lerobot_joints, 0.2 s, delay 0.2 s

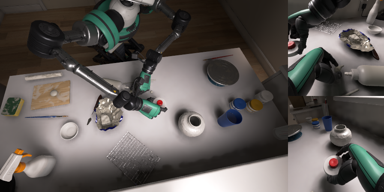R joints 17 126 -16 111 6 23 153, 574 -314 64, 5 64 -76, 100 -8 0, 43, tips 15 8 125, 15 87 125, 6 46 62, -10 43 56, -22 41 51. L joints 106 -5 -86 87 78 -46 58, 405 -319 28, -45 -37 -81, -67 74 3, 8, tips 15 -31 125, 15 -63 125, 6 -44 73, -10 -40 65, -22 -39 58. Torso joints 64. Camera 650 -579 708, -23 36 -90, 82 57 2
{"right_j1.pos": 17.3, "right_j2.pos": 126.1, "right_j3.pos": -16.1, "right_j4.pos": 110.8, "right_j5.pos": 6.0, "right_j6.pos": 23.1, "right_j7.pos": 153.2, "right_grip.pos": 45, "right_thumb_x.pos": 15.4, "right_thumb_y.pos": 7.8, "right_thumb_z.pos": 124.6, "right_index_x.pos": 15.1, "right_index_y.pos": 86.8, "right_index_z.pos": 125.4, "right_middle_x.pos": 6.3, "right_middle_y.pos": 45.5, "right_middle_z.pos": 62.4, "right_ring_x.pos": -10.0, "right_ring_y.pos": 43.1, "right_ring_z.pos": 55.8, "right_little_x.pos": -21.8, "right_little_y.pos": 41.4, "right_little_z.pos": 50.9, "left_j1.pos": 106.2, "left_j2.pos": -4.8, "left_j3.pos": -86.3, "left_j4.pos": 86.9, "left_j5.pos": 77.7, "left_j6.pos": -45.9, "left_j7.pos": 57.7, "left_grip.pos": 8, "left_thumb_x.pos": 14.8, "left_thumb_y.pos": -30.6, "left_thumb_z.pos": 124.5, "left_index_x.pos": 15.2, "left_index_y.pos": -63.0, "left_index_z.pos": 125.1, "left_middle_x.pos": 6.5, "left_middle_y.pos": -43.9, "left_middle_z.pos": 72.8, "left_ring_x.pos": -10.0, "left_ring_y.pos": -40.0, "left_ring_z.pos": 64.7, "left_little_x.pos": -21.8, "left_little_y.pos": -38.7, "left_little_z.pos": 58.2, "t1.pos": 63.7}

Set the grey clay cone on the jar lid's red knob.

{"right_j1.pos": 17.2, "right_j2.pos": 126.1, "right_j3.pos": -16.0, "right_j4.pos": 110.8, "right_j5.pos": 6.0, "right_j6.pos": 23.1, "right_j7.pos": 153.2, "right_grip.pos": 29, "right_thumb_x.pos": 15.1, "right_thumb_y.pos": 17.1, "right_thumb_z.pos": 124.4, "right_index_x.pos": 15.7, "right_index_y.pos": 77.8, "right_index_z.pos": 125.4, "right_middle_x.pos": 6.3, "right_middle_y.pos": 45.5, "right_middle_z.pos": 62.3, "right_ring_x.pos": -10.2, "right_ring_y.pos": 43.4, "right_ring_z.pos": 55.6, "right_little_x.pos": -21.2, "right_little_y.pos": 40.8, "right_little_z.pos": 51.7, "left_j1.pos": 111.1, "left_j2.pos": -3.3, "left_j3.pos": -87.1, "left_j4.pos": 93.7, "left_j5.pos": 64.5, "left_j6.pos": -49.4, "left_j7.pos": 83.1, "left_grip.pos": 6, "left_thumb_x.pos": 15.0, "left_thumb_y.pos": -31.6, "left_thumb_z.pos": 124.3, "left_index_x.pos": 15.1, "left_index_y.pos": -61.6, "left_index_z.pos": 124.7, "left_middle_x.pos": 6.4, "left_middle_y.pos": -43.8, "left_middle_z.pos": 72.5, "left_ring_x.pos": -10.0, "left_ring_y.pos": -40.0, "left_ring_z.pos": 64.5, "left_little_x.pos": -21.5, "left_little_y.pos": -38.8, "left_little_z.pos": 58.2, "t1.pos": 63.8}
